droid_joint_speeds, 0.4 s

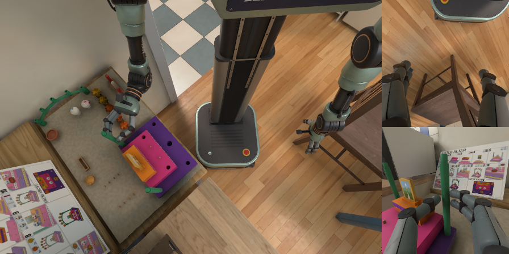R joints -42 17 62 -147 -67 -89, 198 -463 929, 95 -33 -1, -33 -95 0, 17, tips 0 -18 146, 12 16 147, -12 17 147. L joints -7 6 28 -2 -24 2, 143 333 625, -3 12 -99, -100 1 4, 126, tips 0 75 145, 12 -74 147, -12 -74 147. Torso joints 930. Base. Camera 386 -156 1592, -30 -6 -95, 1 100 -7

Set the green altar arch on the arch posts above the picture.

[0.00, 0.00, 0.00, 0.00, 0.00, 0.00, 0.78, 0.000, -0.008, 0.000, 0.000, 0.007, 0.000, 0.000, 0.007, 0.000, 0.00, 0.00, 0.00, 0.00, 0.00, 0.00, 0.00, 0.000, 0.000, 0.000, 0.000, 0.000, 0.000, 0.000, 0.000, 0.000, 0.000, 0.000, 0.000, 0.000]
